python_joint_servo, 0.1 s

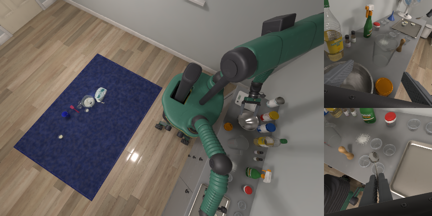R joints 59 40 -7 89 40 70 59, 381 -535 1021, 40 40 -83, 60 -79 -9, 6. L joints 39 30 14 133 74 54 21, 429 133 1020, 35 -77 -53, -91 -41 -1, 110. Torso joints 691. Base. Camera -120 -474 2012, -11 28 -95, 87 49 4
right.servo_j([1.027, 0.703, -0.128, 1.552, 0.692, 1.217, 1.028])
right.gripper.move(0.006)
left.servo_j([0.686, 0.521, 0.242, 2.330, 1.285, 0.943, 0.371])
left.gripper.move(0.110)
torso.move(0.691)
base.move(0.000, 0.000, 0.000)

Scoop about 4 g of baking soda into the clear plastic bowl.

right.servo_j([1.074, 0.718, -0.183, 1.475, 0.670, 1.245, 1.065])
right.gripper.move(0.000)
left.servo_j([0.686, 0.521, 0.242, 2.330, 1.286, 0.942, 0.371])
